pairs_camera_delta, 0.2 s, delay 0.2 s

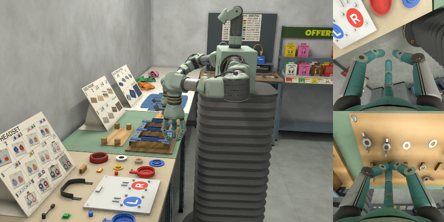R 4 46 2208, -1 96 29, 62 -22 76, 1, tips 0 -7 147, 8 5 147, -8 5 147. L 31 111 1411, -1 96 29, 6 -29 96, 21, tips 0 19 146, 16 -9 147, -16 -9 147. Base. Camera 702, 1 -96 -29

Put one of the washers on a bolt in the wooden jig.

R: position x=-1 y=-18 z=-7 rotation rx=+0.0 ry=-0.1 rz=+0.0 grip=-1 thumb thumb_x=+0 thumb_y=+6 thumb_z=-3 index index_x=-6 index_y=-4 index_z=-4 middle middle_x=+6 middle_y=-4 middle_z=-4 | L: position x=+0 y=+0 z=+0 thumb thumb_x=+0 thumb_y=+0 thumb_z=+1 index index_x=+0 index_y=+0 index_z=+0 middle middle_x=+0 middle_y=+0 middle_z=+0 | base forward=+0 left=+0 turn_left=+0.0
